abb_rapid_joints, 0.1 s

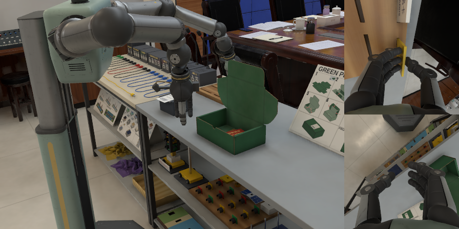R joints 115 57 -117 129 -67 10 71, 417 -215 212, 0 18 -98, 0 98 18, 28, tips 0 -24 145, 23 23 146, 0 22 147, -23 22 146. L joints 90 49 -123 58 -45 -1 -42, 685 561 81, 35 22 -91, 76 50 41, 3, tips 0 13 145, 23 -8 147, 0 -8 146, -23 -7 147. Torso joints 785. Base. Camera 484 -1455 738, -8 92 -38, 100 6 -7
T_ROB_R: MoveAbsJ [115.2,56.6,-117.3,129.3,-67.0,10.0,71.5], vmax, fine, tool0;
T_ROB_R: g_MoveTo 28.3;
T_ROB_R: Set_thumb [0.0,-23.7,144.5];
T_ROB_R: Set_index [23.0,22.5,146.2];
T_ROB_R: Set_middle [0.0,22.3,146.9];
T_ROB_R: Set_ring [-23.0,22.0,146.3];
T_ROB_L: MoveAbsJ [90.4,49.2,-122.6,57.8,-44.9,-0.8,-41.8], vmax, fine, tool0;
T_ROB_L: g_MoveTo 2.9;
T_ROB_L: Set_thumb [0.0,12.8,144.7];
T_ROB_L: Set_index [23.0,-8.0,147.2];
T_ROB_L: Set_middle [0.0,-7.9,146.3];
T_ROB_L: Set_ring [-23.0,-7.2,146.7];
Set_torso [785.4];
Set_base [0.0,0.0,0.0];

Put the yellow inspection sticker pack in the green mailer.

T_ROB_R: MoveAbsJ [115.2,56.7,-117.3,129.4,-67.0,9.9,71.4], vmax, fine, tool0;
T_ROB_R: g_MoveTo 27.9;
T_ROB_R: Set_thumb [0.0,-23.2,144.2];
T_ROB_R: Set_index [23.0,22.9,145.6];
T_ROB_R: Set_middle [0.0,22.2,146.9];
T_ROB_R: Set_ring [-23.0,21.5,145.7];
T_ROB_L: MoveAbsJ [94.1,52.0,-122.2,63.1,-48.0,-3.0,-41.3], vmax, fine, tool0;
T_ROB_L: g_MoveTo 0.0;
T_ROB_L: Set_thumb [0.0,3.0,141.3];
T_ROB_L: Set_index [23.0,-0.9,144.2];
T_ROB_L: Set_middle [0.0,-3.9,144.6];
T_ROB_L: Set_ring [-23.0,-1.5,144.8];
Set_base [0.0,0.1,0.0];
